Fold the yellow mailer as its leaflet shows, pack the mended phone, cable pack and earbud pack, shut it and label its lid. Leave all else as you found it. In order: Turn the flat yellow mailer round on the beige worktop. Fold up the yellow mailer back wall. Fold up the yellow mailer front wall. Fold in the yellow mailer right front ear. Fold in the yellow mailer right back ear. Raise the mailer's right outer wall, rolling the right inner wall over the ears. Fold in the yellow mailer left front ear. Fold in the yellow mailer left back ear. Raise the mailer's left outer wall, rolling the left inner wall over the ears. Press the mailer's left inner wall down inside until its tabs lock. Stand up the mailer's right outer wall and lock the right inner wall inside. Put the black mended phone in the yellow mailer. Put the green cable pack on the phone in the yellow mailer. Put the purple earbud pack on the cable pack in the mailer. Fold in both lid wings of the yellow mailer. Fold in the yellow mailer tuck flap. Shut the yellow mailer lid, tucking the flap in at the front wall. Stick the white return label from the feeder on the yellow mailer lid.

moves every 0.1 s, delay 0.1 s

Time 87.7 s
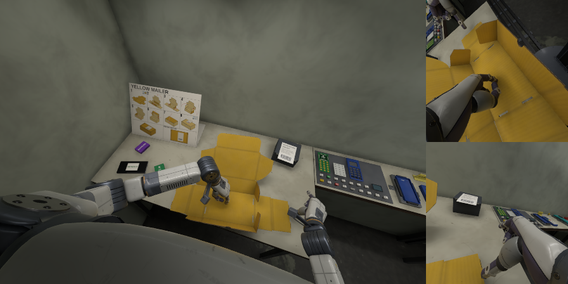C552 R594680308499591542575473560072t515488623i516606624m506544575r490540566l478539560e568629191 L501686319464593506408464516000t532422595i529391622m505460564r490462558l478462554e420621296 E518552

R500503490482511504500 Li500501500
R496502489483509504500
R493500489484507505500
R490499489484505506500e492505513
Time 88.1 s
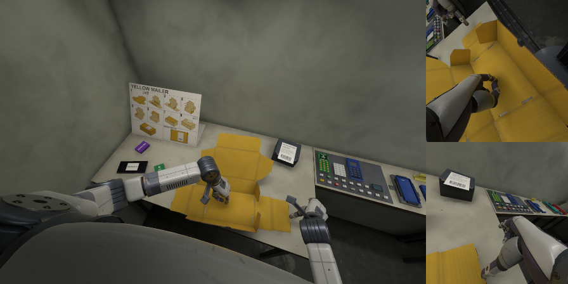C552 R592681302496598520584492554072t515488623i516606624m506544575r490540566l478539560e565631196 L501685319464593506408464516000t532422595i529390621m505460564r490462558l478462554e420621296 E518552

R489498490485504506500
R488498490486503506500
R489497491488501505500 Li501501501
R489497492490500505500
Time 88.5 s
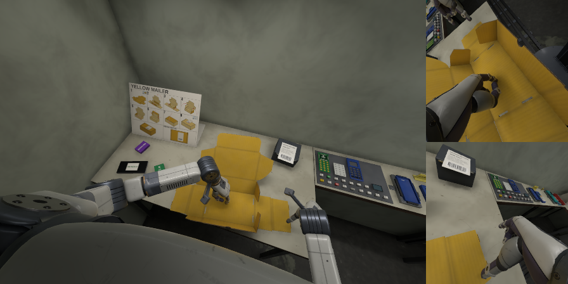C552 R587680297489599501586509550072t515488623i516606624m506544575r490540566l478539560e563633201 L501685319464593506408464516000t532422595i529390621m505460564r490462558l478462554e420621296 E518552

R490497492491500505500
R492497494493500504500
R494497496495500503500
R496499498497500502500
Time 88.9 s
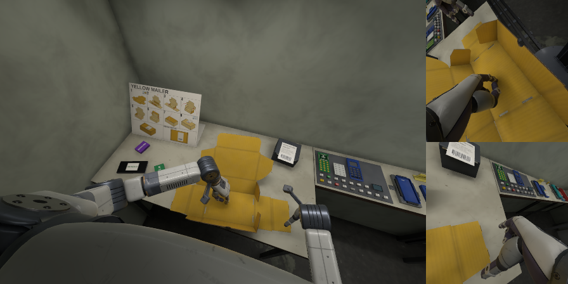C552 R583678294483598492585519549072t515488623i516606624m506544575r490540566l478539560e562633203 L501685319464593506408464515000t532422595i529390622m505460564r490462558l478462554e420621296 E518552

R498500499498500501500
R499500500 Li500501500
hold
hold
R500503501500501500500t500506501i500496501
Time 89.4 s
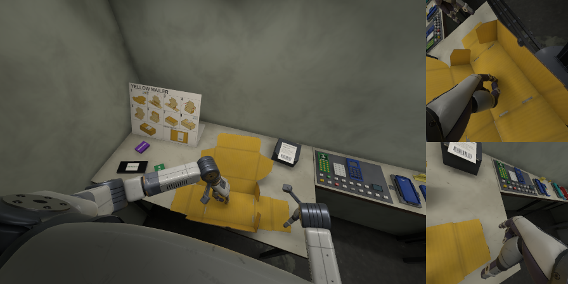C552 R583678293482598490585521549072t515488623i516606624m506544575r490540566l478539560e562633203 L501685319464593506408464515000t532422595i529390621m505460564r490462558l478462554e420621296 E518552

R499505501500502500500t500516501i500488502e502500501
R498506502500503500500t500516499e506499501
R499506502500503500500t500513494i500486495e508499501
R499506501t500511488i499488491e508499501 Li500502501
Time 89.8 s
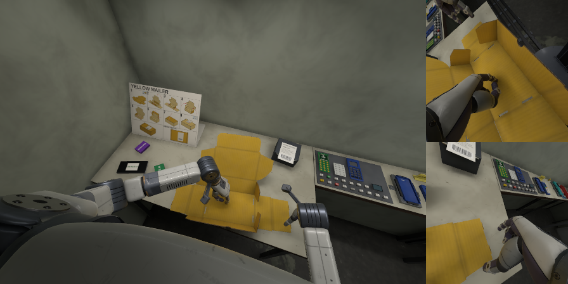C552 R582680293482598490586520546051t515503623i516594626m506544575r490540566l478539560e564633203 L501686319464593506408464515000t532422595i529390621m505460564r490462558l478462554e420621296 E518552

R498506501500502500500t500511485i500486483e507499501
R499506502500503500500t500505491i501491487e507499502
R499506502500503500500t500504493i500497492e506499503
R499506502499503500500t500502499i500500501m500500499e503500502
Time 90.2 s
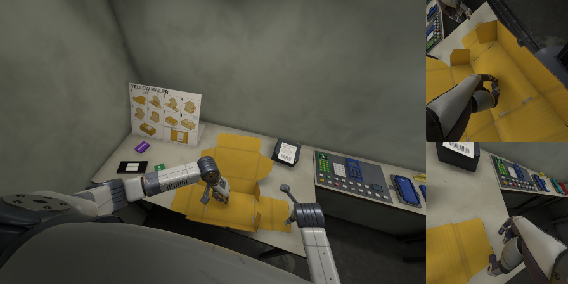C552 R582682294482598491588520543031t516515609i516578609m506544575r490540566l478539560e567633204 L501686319464593506408464515000t532422595i529390621m505460564r490462558l478462554e420621296 E518552

R498506501t500509497i500494500m500500497r500500498l501500498
R498507501500502500500t500502500i500497499m500500499r499500500l501500500
R498507501500503500500t500506499i501492496m500500498r500500498l500500498
R498506501500503500500t500496500i500503499m500500502r500500501l500500501e500501502
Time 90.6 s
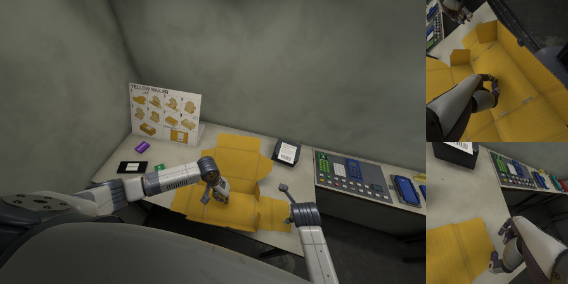C552 R581685294481598491589521540024t516520607i516574608m506544573r490540565l479539559e566633205 L501686319464593506408464516000t532422595i529390621m505460564r490462558l478462554e420621296 E518552

R499506502500503500500r500500501e505500502
R499506502e507499502
R499506502500502501500e506499502
R499506502500503500500e503500502
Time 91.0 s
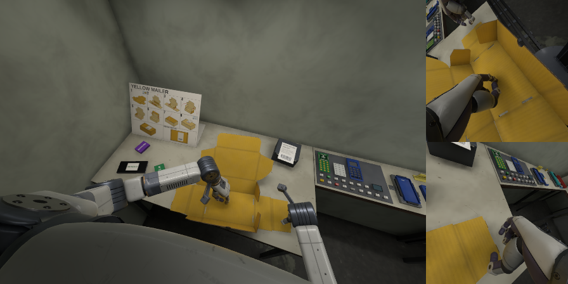C552 R580687294481598492591521537029t516517607i516577608m506544574r490540566l479539560e568633205 L501686319464593506408464516000t532422595i529390621m505460564r490462558l478462554e420621296 E518552

R499506501500503500500
R498507501500502500500
R498508501
R499509501
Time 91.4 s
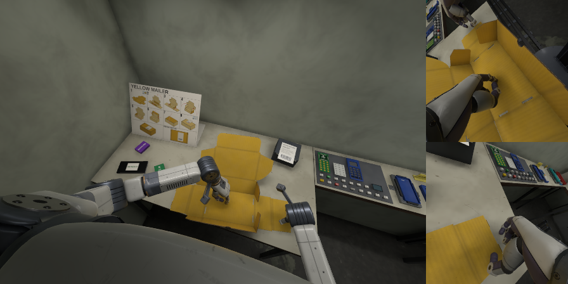C552 R580689295480598493592521534029t516516607i516577608m506544575r490540566l479539560e567633206 L501686319464593506408464516000t532422595i529390621m505460564r490462558l478462554e420621296 E518552

R499510501
R499511501
R498510502
R496506502e501500502
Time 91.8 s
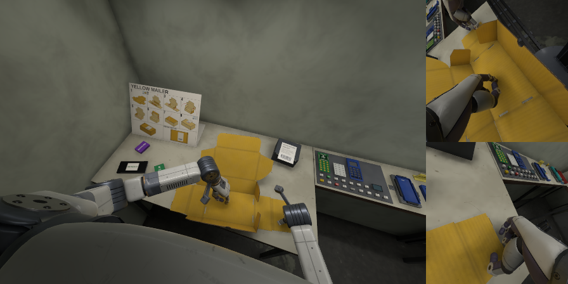C552 R579694295480598493592521533029t516516607i516577608m506544575r490540566l479539560e566633207 L501686319464593506408464516000t532422595i529390621m505460564r490462558l478462554e420621296 E518552

R492503502e504500502
R491503501e505500503
R491503501e505500503
R493503501499500501500i500500501e503500502
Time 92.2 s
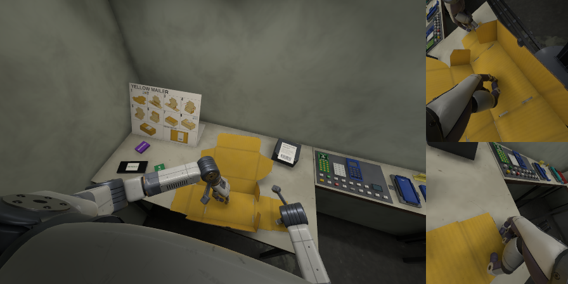C552 R577694296481598493592520533030t516516607i516578607m506544575r490540566l479539560e568633207 L501686319464593506408464515000t532422595i529390621m505460564r490462558l478462554e420621296 E518552

Re501500502
R496499501i500498501
R496495501i500497501 Li501500500
R496491501
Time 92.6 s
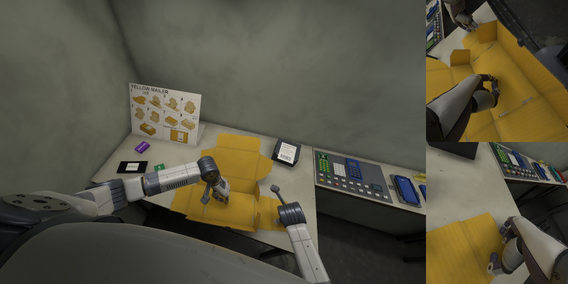C552 R576693296481598493592520533031t516516607i515581608m506544575r490540566l479539560e568633208 L500686319464593506408464515000t532422595i529391622m505460564r490462558l478462554e420621296 E518552

R496488501i501494500
R496486501500498502500i501493499
R496486501499496505500
R496486500499492511500i501492498
